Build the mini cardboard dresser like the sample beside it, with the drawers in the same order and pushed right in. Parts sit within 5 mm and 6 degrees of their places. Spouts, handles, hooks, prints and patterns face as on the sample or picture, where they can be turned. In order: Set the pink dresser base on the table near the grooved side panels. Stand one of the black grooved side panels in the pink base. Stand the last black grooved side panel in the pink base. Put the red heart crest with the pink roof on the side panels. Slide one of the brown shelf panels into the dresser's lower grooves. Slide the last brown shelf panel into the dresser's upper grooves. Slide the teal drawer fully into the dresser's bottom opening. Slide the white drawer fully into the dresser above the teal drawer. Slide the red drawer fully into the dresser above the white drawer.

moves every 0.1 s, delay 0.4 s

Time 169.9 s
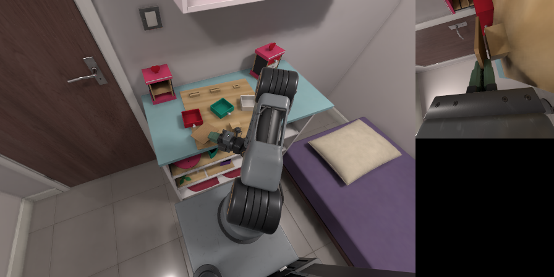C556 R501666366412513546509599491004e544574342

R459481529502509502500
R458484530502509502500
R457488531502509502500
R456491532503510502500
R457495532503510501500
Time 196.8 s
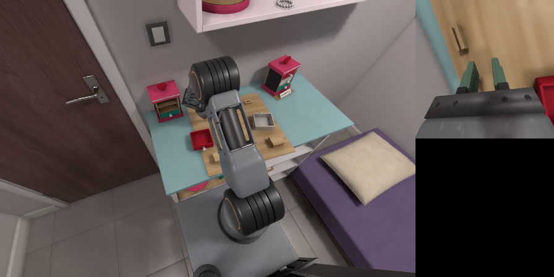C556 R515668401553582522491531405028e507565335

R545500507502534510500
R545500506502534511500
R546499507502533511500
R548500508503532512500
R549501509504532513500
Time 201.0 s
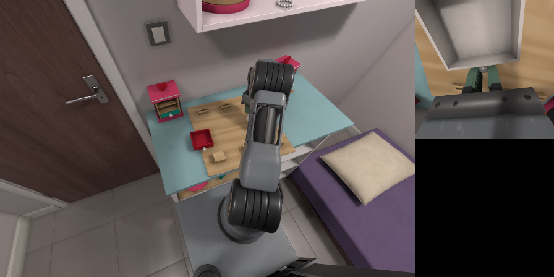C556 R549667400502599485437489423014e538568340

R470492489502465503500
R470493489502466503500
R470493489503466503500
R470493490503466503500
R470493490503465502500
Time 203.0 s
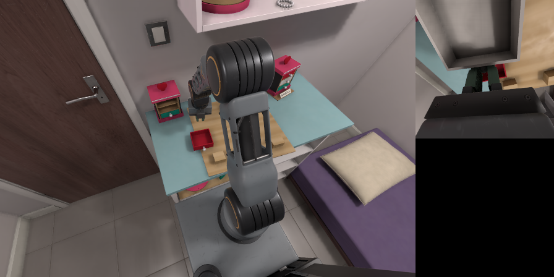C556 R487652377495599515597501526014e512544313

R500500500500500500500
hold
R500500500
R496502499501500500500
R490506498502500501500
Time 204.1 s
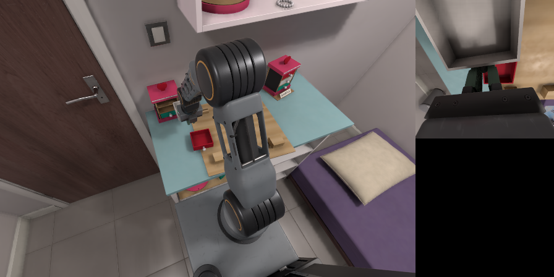C556 R476657375492597521593500536014e507546314

R488509506
R494508508
R497507509
R497507510
R497505509
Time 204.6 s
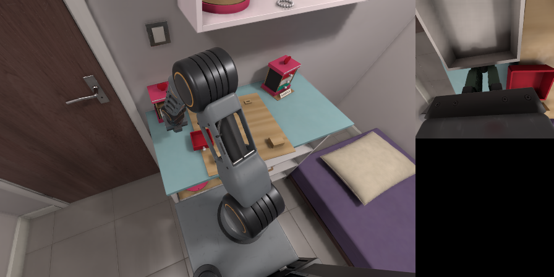C556 R462666374488595528593501536014e498551317

R497501508
hold
hold
R500500500
hold
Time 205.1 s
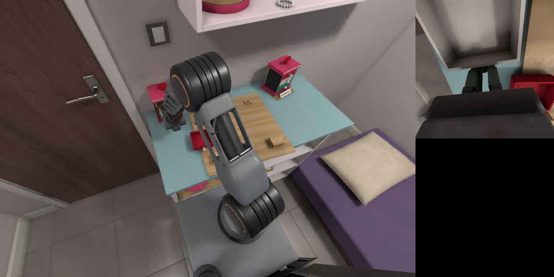C556 R460668378488595529593501536014e496555320

R500500501
R499499503499500499500
R498497505498500499500
R497494510495500498500
R496492514493500497514
R494492515493500497500
R494493515495500497500
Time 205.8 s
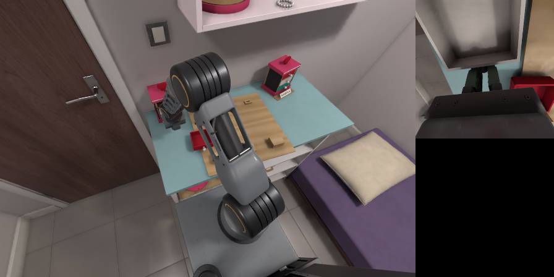C556 R459668380489596527593501536014e496556321

R495495515501500500500
R495498515509500503500
R495499515515500506500
R494500514517500507500
R495500512515500506500
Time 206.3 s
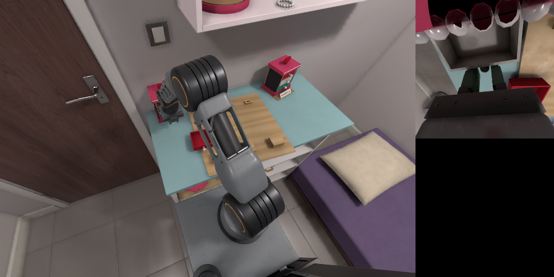C556 R456664387493598518593500537028e495560324

R496500510512500505500
R498500507509500503500
R499500505507500502500
R499499504505500502500
R498499504504500502500
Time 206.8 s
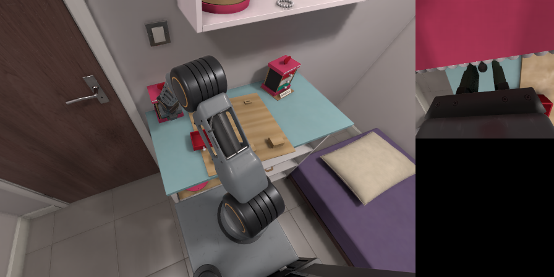C556 R454664394484589542593500537028e495559324

R499500504504500502500
R499500503504500502500
R499500502503500501500
R499500502503500501500
R499500503503500501500
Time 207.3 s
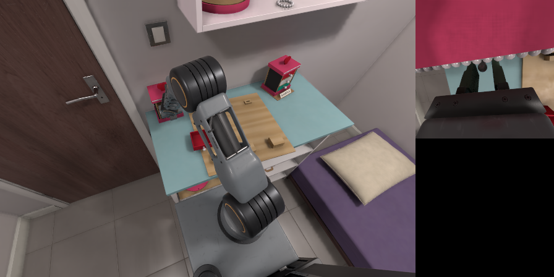C556 R453664396480584551593500537028e495559324

R499499503503500502500
R499499503504500502500
R499500503504500502500
R498500503504500502500
R498499502
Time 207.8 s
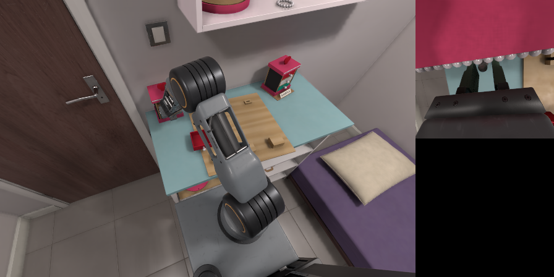C556 R452664397478581555593500537028e495560324

hold
hold
R499500501
hold
R500500500501500500492
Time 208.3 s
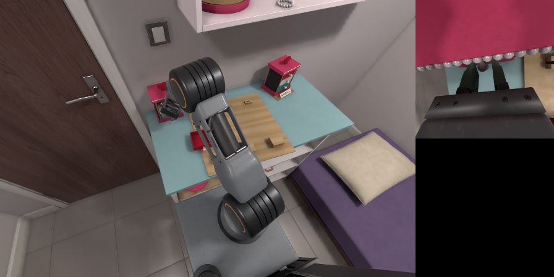C556 R452664398476577559593501537028e494560324

R503498494
R506495485500499499500
R512493475500498497500
R516494470501496493500
R517497475502493489500
R516499482502491486500
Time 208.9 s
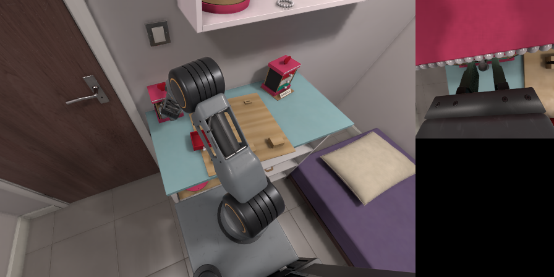C556 R453663395476576560593500537020e495558322

R515501487502491484500
R513501488502491484500
R512500489501490484500
R511500489500490483500
R511499490500490483500
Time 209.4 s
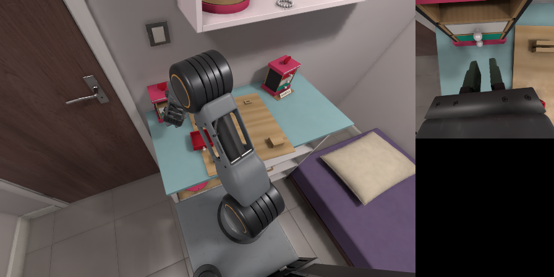C556 R461661384482578560587484547020e497551316

R510500490499490484500
R510500491498489484500
R509500491497489484500
R509500491496489485500
R509500491496489485500
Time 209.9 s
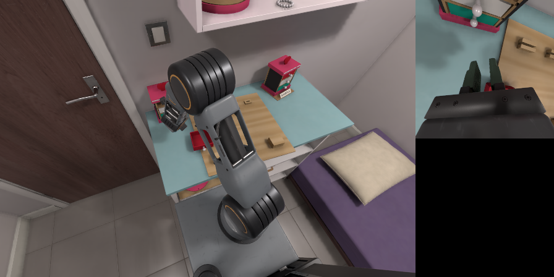C556 R467661378496581558566458562020e497549313

R509500491495489485500
R509501490493489486500
R509501489492489487500
R510501489491489487500
R510501489491489487500
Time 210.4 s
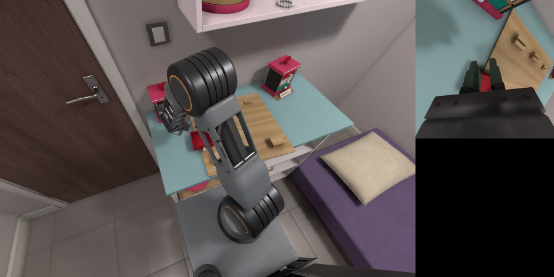C556 R472661373507584553539448576020e498548311

R510502488490489489500
R510503486488489490500
R511503486487489491500
R512504485487489491500
R513505484486489493500
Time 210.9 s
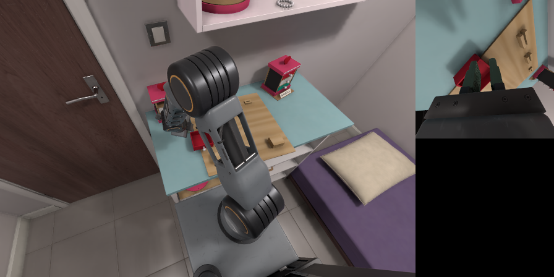C556 R477662368517589543514454588020e498547310

R513505482485489494500
R513505482485489495500
R513506481485490497500
R513506482486492498500
R509504488490494499500
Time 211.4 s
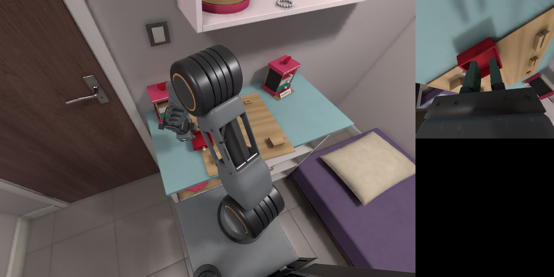C556 R483664359524594523488479597020e500546310

R505502493494496499500
hold
hold
R500500500
hold
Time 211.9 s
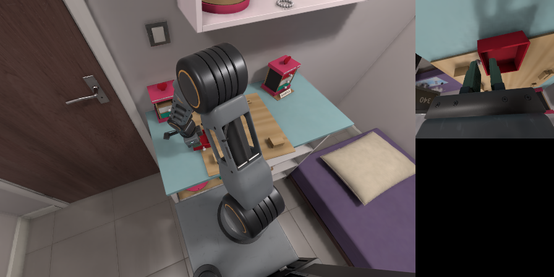C556 R488666352525597507474499597020e502546311

hold
R501502500
R502505501499501500500
R504513501
R506520501
R505518501
R503512501
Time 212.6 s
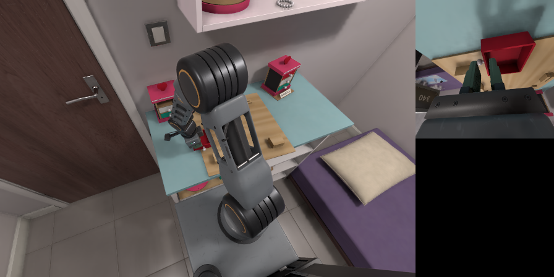C556 R489668352525597506475501597020e502547312

R501506500500501501500
hold
hold
R500500500500500500480
hold
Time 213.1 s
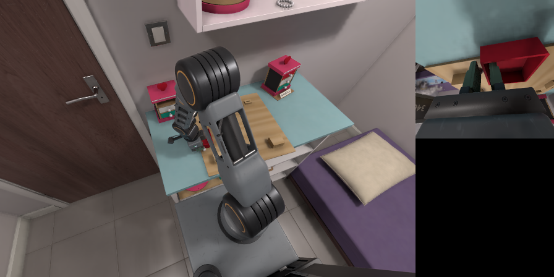C556 R491675352525597505476501597020e500551317

hold
hold
hold
hold
R500498500
R500490501
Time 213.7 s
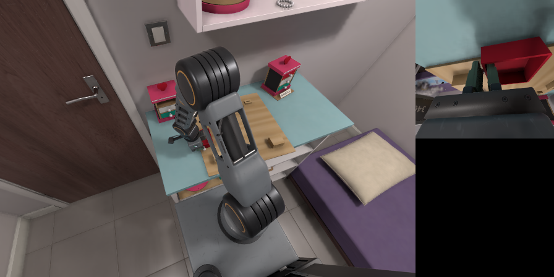C556 R491675352525597505476501597003e500551317

R497481502500499500500
R488476508499498499500
R476475515499498499500
R466475521498497499500
R461475524498496499500
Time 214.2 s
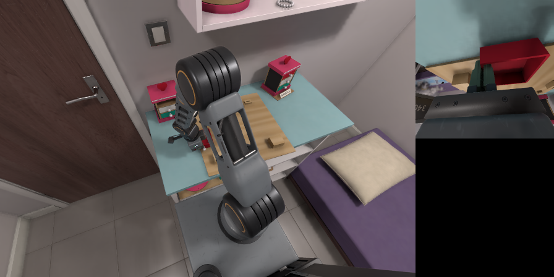C556 R491671352525597505475501597003e501548315

R459475526497495499500
R459475527497495499500
R460475525498496500500
R464477523498496500500
R475484516
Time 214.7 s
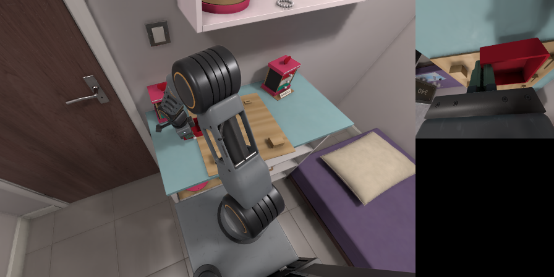C556 R475659362526596504470504595003e497550314

R486492509
R494497504500499500500
hold
hold
hold
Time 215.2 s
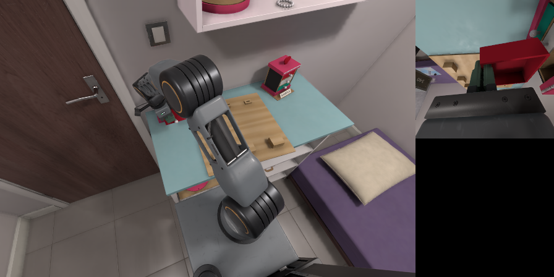C556 R458648373527596502464509593003e491556317

R498502504
R496504507499501501500
R496504510
R496501510
R496498510
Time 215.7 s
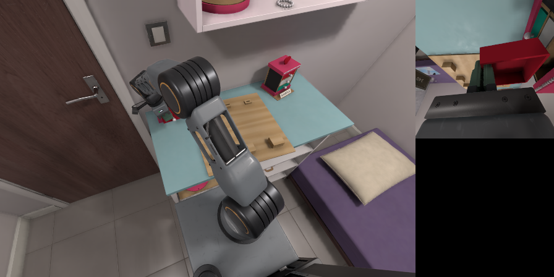C556 R456648374527596502463509593003e491556318

R496496511500500500500
R496497511
R496499511
R497500509
R498501506
